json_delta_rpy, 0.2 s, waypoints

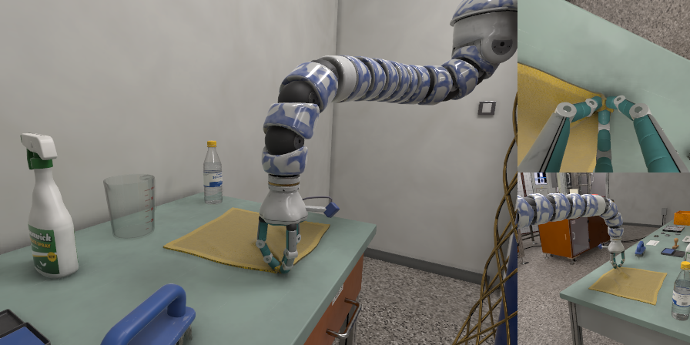R 845 105 868, 0 0 -100, 80 59 0, 6, tips 0 -10 147, 9 6 148, -10 6 147. Camera 1005 624 1156, -21 -96 -19, -98 21 0

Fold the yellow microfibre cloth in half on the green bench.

{"arm": {"position": {"x": -0.3, "y": 1.0, "z": -1.0}, "rotation": {"roll": 0.0, "pitch": 0.0, "yaw": -0.1}, "grip": 0.01, "thumb": {"thumb_x": 0.0, "thumb_y": 15.8, "thumb_z": -7.7}, "index": {"index_x": -19.5, "index_y": -11.3, "index_z": -12.5}, "middle": {"middle_x": 18.3, "middle_y": -11.1, "middle_z": -11.5}}}
